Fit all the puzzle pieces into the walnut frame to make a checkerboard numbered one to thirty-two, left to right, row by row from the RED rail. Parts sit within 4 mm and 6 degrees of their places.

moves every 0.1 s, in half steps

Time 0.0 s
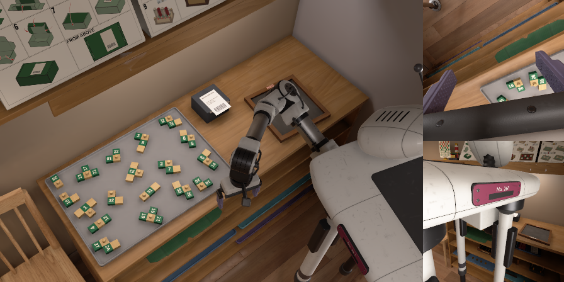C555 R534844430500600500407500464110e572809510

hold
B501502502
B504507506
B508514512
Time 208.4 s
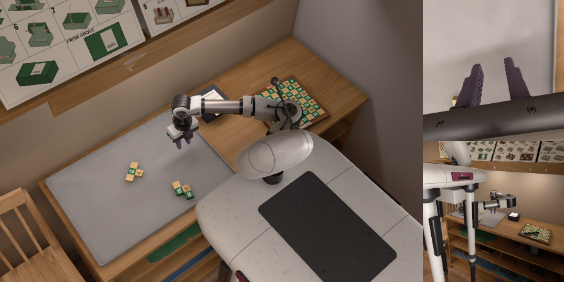C555 R484881507500600500580500561030e578820498

R410502446500470500500
R409502448499470502500
R409504448499470502500
R412506447500470500500
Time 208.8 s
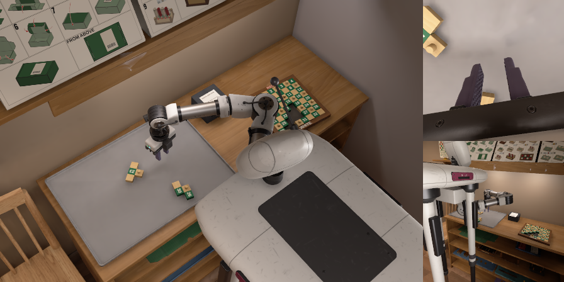C555 R465881495500600500564500577030e558820504

R416506449500472500500
R422508454499472502500
R436510462499474502500e433516507
R451514472500480500500
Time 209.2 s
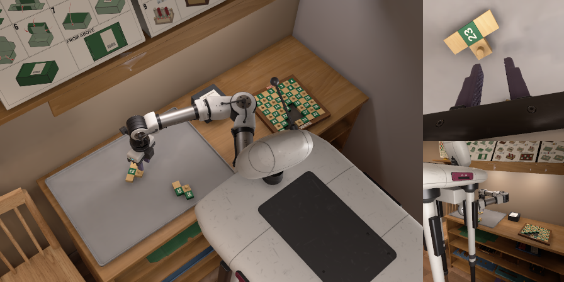C555 R451883487500600500549500587030e540821507

R467516481500486500500
R481514489499492502500
R494508495
hold
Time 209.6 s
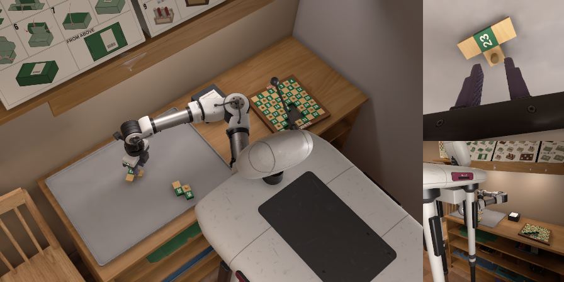C555 R446886484500600500542501591030e534823507

hold
hold
R498512504
R496526505
R497530503
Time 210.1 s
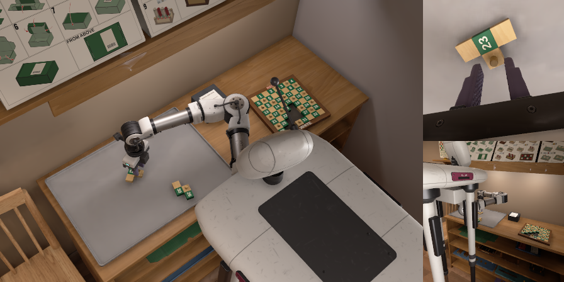C555 R446889484500600499543501591030e534824507

R499524502
R500514500
hold
hold
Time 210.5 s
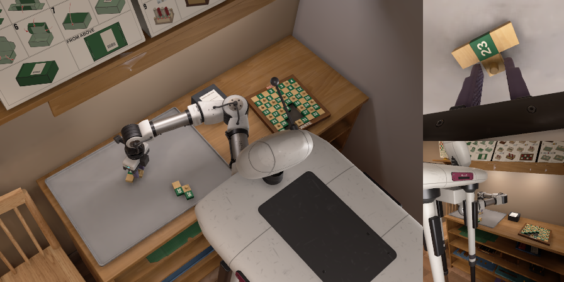C555 R445892484500600499543501590030e534826508

R500500500502500501470
hold
hold
hold
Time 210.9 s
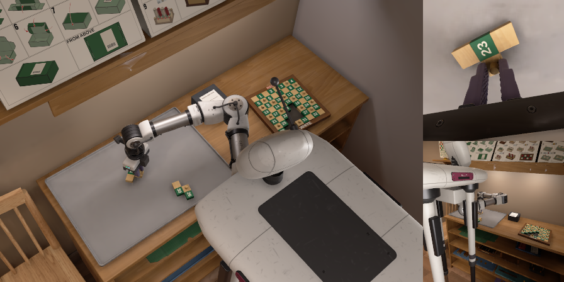C555 R445892484499600500543500590011e534826508

hold
hold
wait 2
R500482500
R500464500
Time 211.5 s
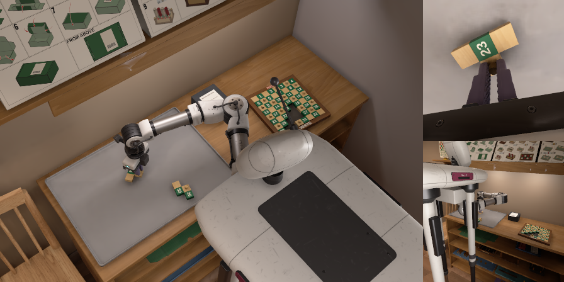C555 R445889484499600500542500591011e534825508

R504458502
R507460503498504499500
R525466513499514497500
R543470521501524498500
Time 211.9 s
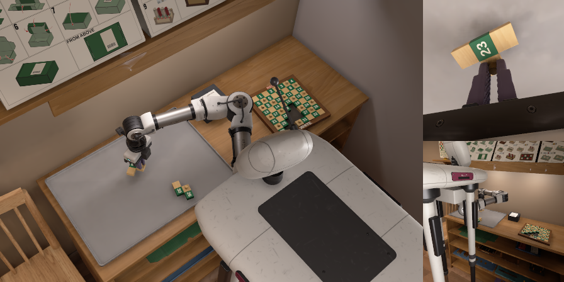C555 R449881486500600500549500587011e537821507

R565476531500534500500
R581480539500540500500
R592484544500542500500e601494484
R598486546500544500500
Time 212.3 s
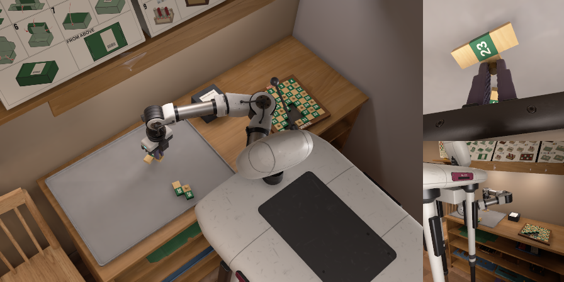C555 R467877495499600500573500569011e556818505

R600488547498544499500
R601490548499542497500
R599492549501542498500
R599494549500542500500
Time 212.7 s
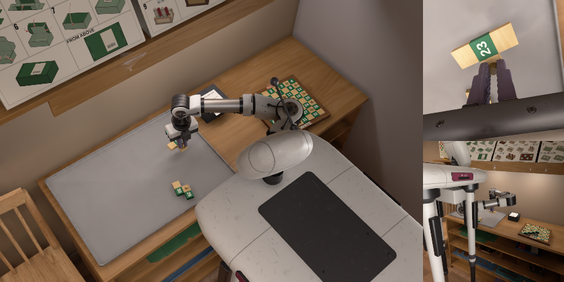C555 R489875506500600500591500542011e577816497

R600494547500542500500
R600494547501542498500
R599494549501542498500
R601496550500544500500e562504449
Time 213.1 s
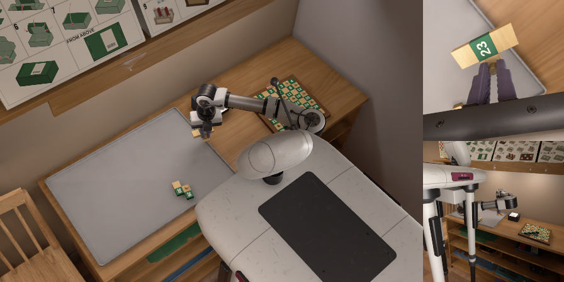C555 R508874516500600500599500515011e594815486

R601498548500544500500e558508449
R599498549501542498500
R597500548501542498500
R599502549500542500500
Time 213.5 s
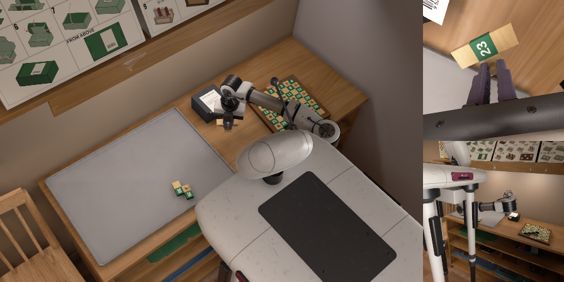C555 R529874526500600500598500482011e605816475

R601504548500542500500
R600506547501542498500
R599510549501542498500
R599510549500544500500
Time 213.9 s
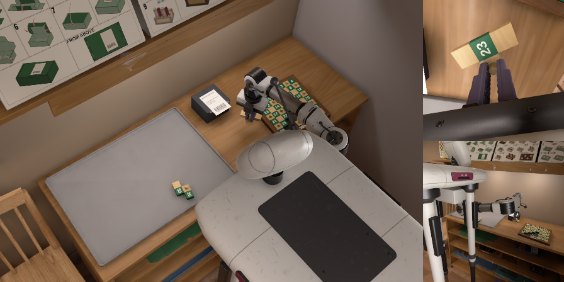C555 R551875537500600500588500452011e611817468

R599512549500544500500
R599512549501542498500
R600512547501542498500
R599512549501542498500e504518502
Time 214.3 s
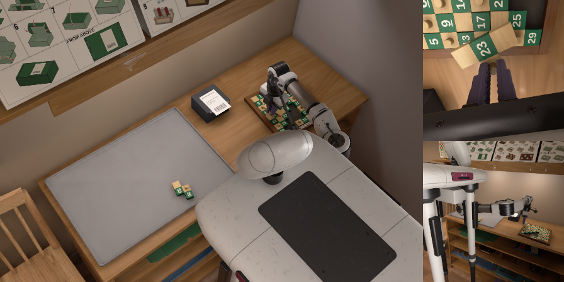C555 R573878548500600500568500426011e613819466

R593514546501542498500e499516508
R584514542501542498500e495512511
R569512533501536498500
R552514526500530500500
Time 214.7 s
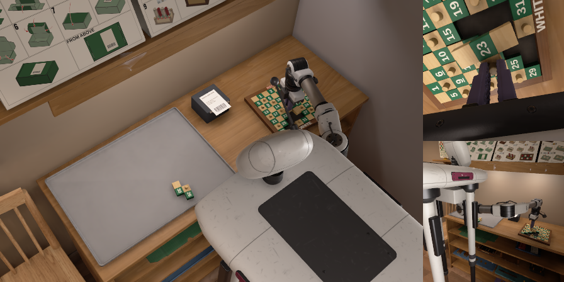C555 R593881557500600500540500408011e612822468

R534514517502520501500
R519512511501512498500
hold
R501502503500500500500
